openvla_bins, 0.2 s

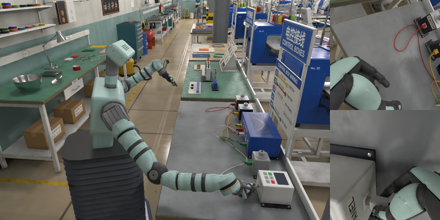R 380 329 1080, 78 -24 58, -3 91 42, 3, tips 12 29 104, 13 51 105, 6 38 53. L 71 -190 1802, 45 58 -68, -45 -51 -73, 16, tips 13 -19 104, 13 -60 105, 5 -37 62. Base. Camera 815, -3 -91 -42

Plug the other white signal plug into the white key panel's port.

133 128 127 128 128 128 0 129 134 123 130 122 122 128 128 128 128 128 128 128 128 128 52 128 128 128 128 128 128 128 128 128 128 128 128
